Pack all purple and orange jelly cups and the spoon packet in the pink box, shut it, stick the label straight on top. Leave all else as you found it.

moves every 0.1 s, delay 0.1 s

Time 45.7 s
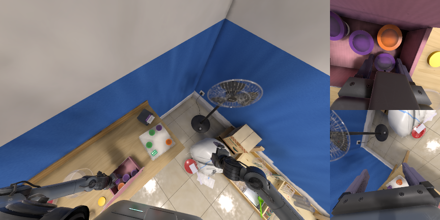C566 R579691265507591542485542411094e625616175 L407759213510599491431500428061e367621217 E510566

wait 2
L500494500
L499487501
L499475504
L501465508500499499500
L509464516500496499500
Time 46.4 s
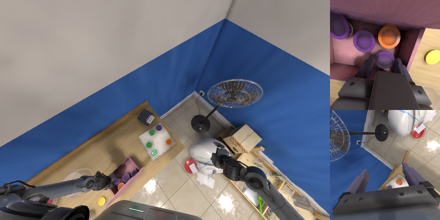C566 R579691265507591542485542411094e625616175 L407753214510599490431500428061e364616218 E510566

L520470523500492498504
L534482531499488497500
L543492536499485496506
L549497540499484495500
L550498540499483495508
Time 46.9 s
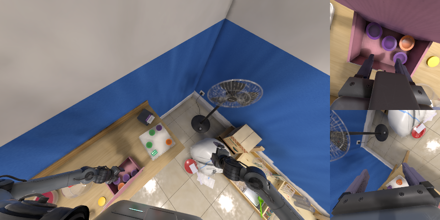C566 R580691265507591542485542411094e625616175 L423740230517598493447503415062e363615223 E510566

L550499539499483496500
L551499538499483496500
L552500537499483495500
L552501536499483495500
L553501535499483496500
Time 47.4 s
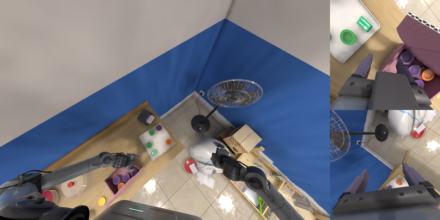C566 R579691265507591542485543411094e625616175 L448739249526596497475504403069e372628225 E510566

L554502534499483496500
L554502533499483495500
L554502534499483495500
L553503534499483496500
L553503533500483496500
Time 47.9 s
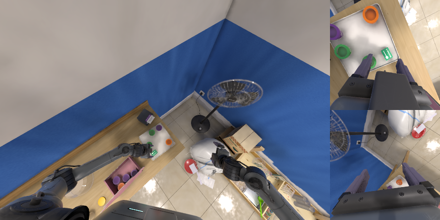C566 R579691265507591542485542411094e625616175 L478741268534594505508503400069e393644229 E510566

L548502530500484496500
L541502525500487496500
L529501518500491498500
L517501511500494499500
L507501505
